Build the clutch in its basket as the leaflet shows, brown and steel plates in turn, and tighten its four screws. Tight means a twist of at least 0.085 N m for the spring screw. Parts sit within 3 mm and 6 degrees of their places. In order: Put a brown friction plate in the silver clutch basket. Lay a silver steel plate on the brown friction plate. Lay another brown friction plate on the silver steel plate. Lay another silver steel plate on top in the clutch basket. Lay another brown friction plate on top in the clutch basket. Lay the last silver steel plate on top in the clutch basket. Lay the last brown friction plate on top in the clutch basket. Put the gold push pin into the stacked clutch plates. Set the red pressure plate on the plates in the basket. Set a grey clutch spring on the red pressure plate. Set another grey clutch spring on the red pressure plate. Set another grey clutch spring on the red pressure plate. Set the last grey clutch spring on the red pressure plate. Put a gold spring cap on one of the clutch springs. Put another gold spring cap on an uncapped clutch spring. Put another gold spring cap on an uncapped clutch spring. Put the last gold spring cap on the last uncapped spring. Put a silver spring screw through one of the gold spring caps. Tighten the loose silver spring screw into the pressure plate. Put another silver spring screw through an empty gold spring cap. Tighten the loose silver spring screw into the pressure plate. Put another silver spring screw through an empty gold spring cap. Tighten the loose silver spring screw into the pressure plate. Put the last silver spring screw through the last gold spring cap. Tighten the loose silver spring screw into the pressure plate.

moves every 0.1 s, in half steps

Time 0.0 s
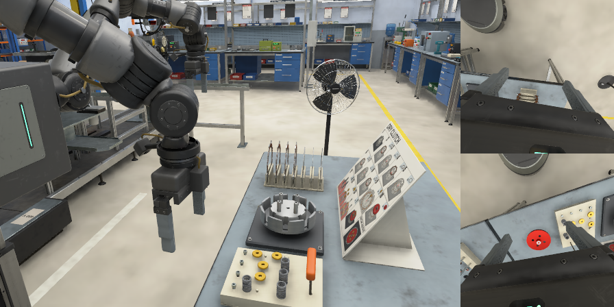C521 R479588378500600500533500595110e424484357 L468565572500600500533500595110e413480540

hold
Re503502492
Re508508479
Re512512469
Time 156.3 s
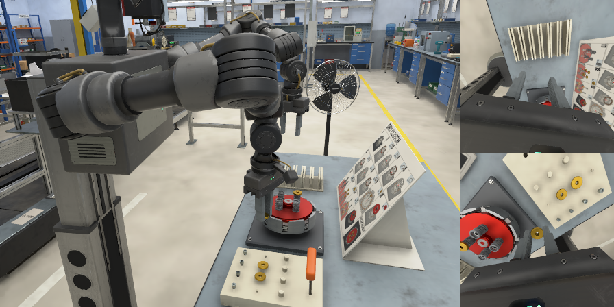C521 R521617438500600500437500423023e507519386 L551594532500600500583500444045e520505581

R549478613
R549492613
R546498607
R541498591
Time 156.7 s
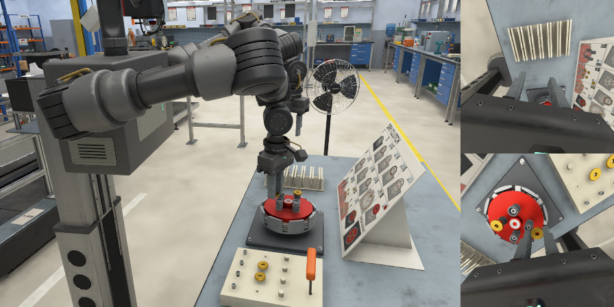C521 R530614459499600500437500423023e512519406 L552594532500600500583500444045e520505581

R532500574
R522500551
R513502533
R507504514
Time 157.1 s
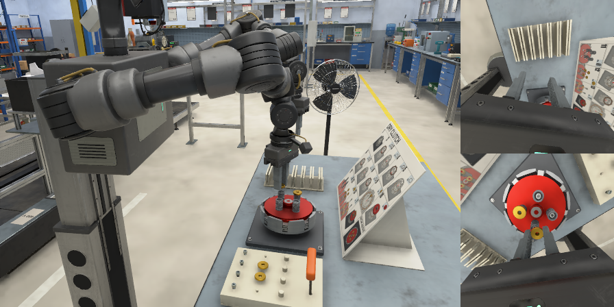C521 R535614470500600500436500423023e513521418 L552594532500600500583500444045e520505581

R502508504
R502508500
R500508500
hold
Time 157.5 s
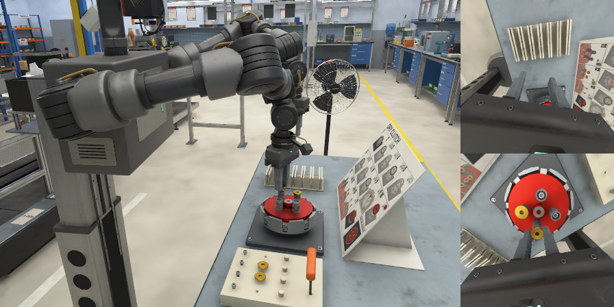C521 R536615471500600500437500423023e513522419 L552594532500600500583500444045e520505581

hold
hold
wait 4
R500502498
R502504498
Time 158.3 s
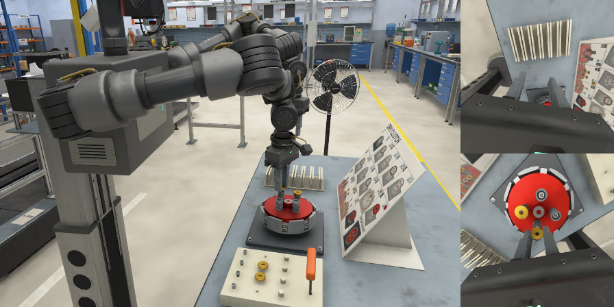C521 R536615471500600500437500423023e513522419 L552594532500600500583500444045e520505581

R502506498
R500506500
R498506500
R498506500
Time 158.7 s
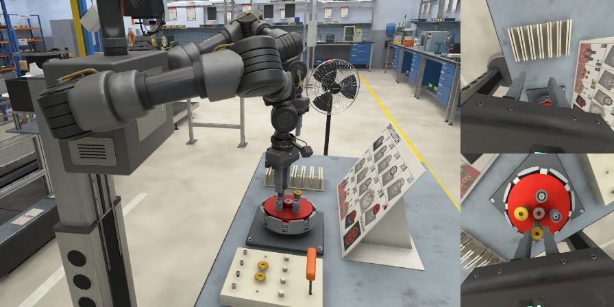C521 R536617470500600500437500423023e513523419 L552594532500600500583500444045e520505581

R500506500
R500506500
R500506500
R500506500
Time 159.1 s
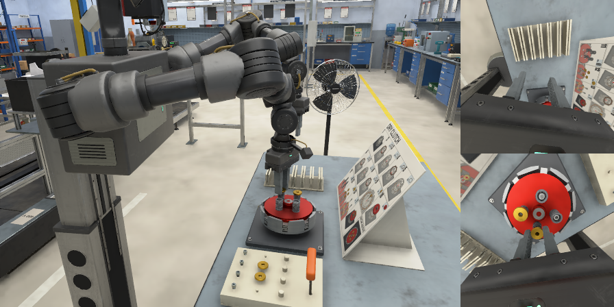C521 R536618470500600500437500423023e513524419 L552594532500600500583500444045e520505581

hold
hold
hold
R498500500500500500514
R500500500500500500510
